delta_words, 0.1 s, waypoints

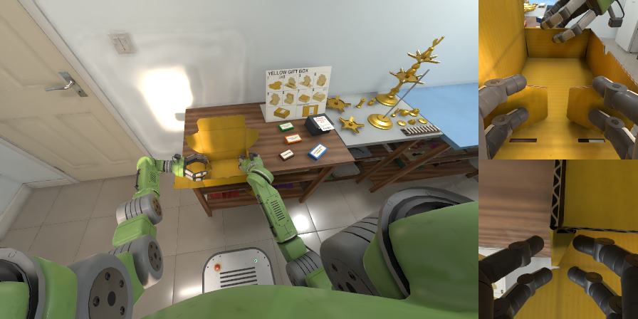R 46 655 463, -11 61 78, -98 7 -19, 27, tips 18 -21 146, 18 22 145, -18 17 148, -18 -14 146. L -171 672 423, 97 23 11, 11 0 -99, 62, tips 19 40 146, 18 -38 146, -18 -38 146, -18 39 146. Base. Head -8 55. Camera 1512, 0 82 57, 100 0 0

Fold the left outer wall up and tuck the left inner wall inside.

R right 2 down 6 near 3 tipnear 10 cw 4 tipleft 2 open 10t500495500i500506501m500509500r500490500 L down 2 tipaway 0 open 1t500500500i500500500m500499500r500500500 B500500500 E499500
